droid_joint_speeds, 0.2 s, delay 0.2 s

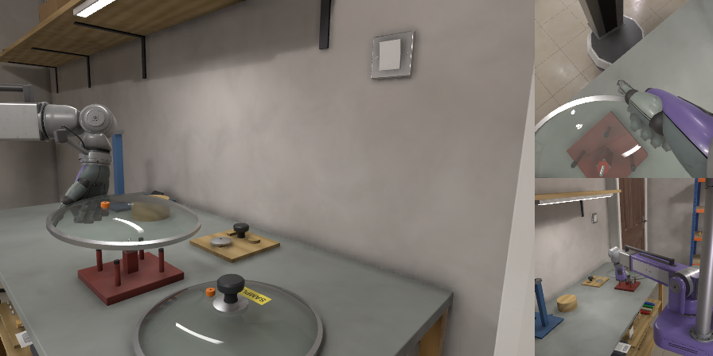R joints 24 91 90 -15 -95 -131, 531 -309 96, 5 -73 -68, -34 63 -70, 0, tips 64 96 79, 21 33 68, 5 29 65, -11 27 62, -27 30 58. Torso joints 540. Base. Camera 381 -1052 309, 63 76 -15, 78 -63 2

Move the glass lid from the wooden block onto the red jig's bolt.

[0.01, 0.00, 0.005, 0.00, -0.02, 0.02, 1.00, 0.000, 0.000, 0.000, 0.000, 0.000, 0.000, 0.000, 0.000, 0.000, 0.000, 0.000, 0.000, 0.000, 0.000, 0.000, 0.000, 0.000, 0.000, 0.00]
